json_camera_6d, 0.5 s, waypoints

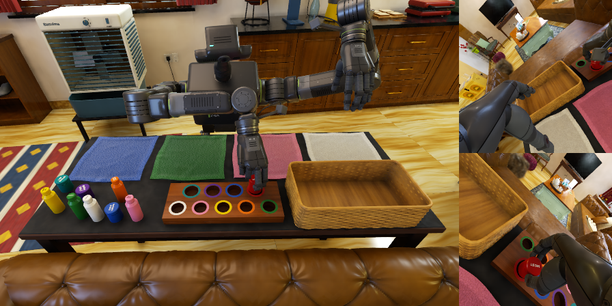R 77 75 688, 1 77 64, 18 63 -76, 32, tips 16 23 124, 24 70 126, 6 70 125, -10 43 56, -22 42 50. L 318 -161 678, 2 77 64, -1 -64 77, 96, tips 15 12 123, 21 -106 124, 4 -106 125, -13 -107 122, -28 -104 102. Base. Camera 572, -2 -77 -64
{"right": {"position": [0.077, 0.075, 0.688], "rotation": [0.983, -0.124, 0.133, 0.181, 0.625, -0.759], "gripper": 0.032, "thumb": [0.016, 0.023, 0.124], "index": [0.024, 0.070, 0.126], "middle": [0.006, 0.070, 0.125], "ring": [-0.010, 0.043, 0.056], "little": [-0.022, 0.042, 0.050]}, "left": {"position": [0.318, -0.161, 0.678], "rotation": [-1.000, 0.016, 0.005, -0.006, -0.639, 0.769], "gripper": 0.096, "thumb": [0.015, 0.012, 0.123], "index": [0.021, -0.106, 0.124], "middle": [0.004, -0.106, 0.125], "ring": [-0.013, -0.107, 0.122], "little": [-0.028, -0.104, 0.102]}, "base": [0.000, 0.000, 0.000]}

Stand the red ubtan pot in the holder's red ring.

{"right": {"position": [0.077, 0.084, 0.695], "rotation": [0.983, -0.125, 0.132, 0.181, 0.625, -0.759], "gripper": 0.018, "thumb": [0.018, 0.037, 0.121], "index": [0.023, 0.062, 0.124], "middle": [0.006, 0.064, 0.123], "ring": [-0.010, 0.043, 0.055], "little": [-0.021, 0.041, 0.051]}, "left": {"position": [0.318, -0.161, 0.678], "rotation": [-1.000, 0.017, 0.006, -0.006, -0.639, 0.769], "gripper": 0.096, "thumb": [0.015, 0.012, 0.123], "index": [0.021, -0.106, 0.124], "middle": [0.004, -0.106, 0.125], "ring": [-0.013, -0.107, 0.122], "little": [-0.028, -0.104, 0.102]}, "base": [0.000, 0.000, 0.000]}
